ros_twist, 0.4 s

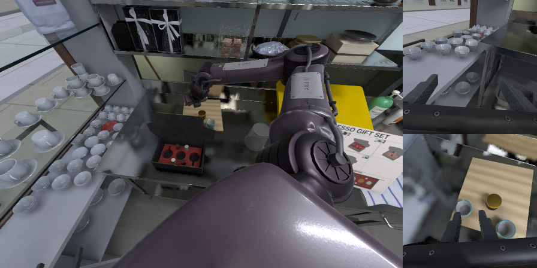R 591 -418 1085, 56 -23 -80, -38 -93 0, 30. L 407 372 909, 90 -33 -29, -35 -94 -4, 110. Base. Head -42 52. Camera 110 -50 1577, 46 -41 -79, -67 -74 0

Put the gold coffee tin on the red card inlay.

right_twist: {linear: {x: 0.036, y: -0.149, z: -0.184}, angular: {x: -0.02, y: -0.06, z: -0.20}}
right_gripper: {position: 0.030}
left_twist: {linear: {x: 0.000, y: -0.001, z: 0.000}, angular: {x: 0.00, y: 0.00, z: 0.00}}
left_gripper: {position: 0.110}
cmd_vel: {linear: {x: 0.000, y: 0.000}, angular: {z: 0.000}}
head: {pan: 0.00, tilt: 0.00}
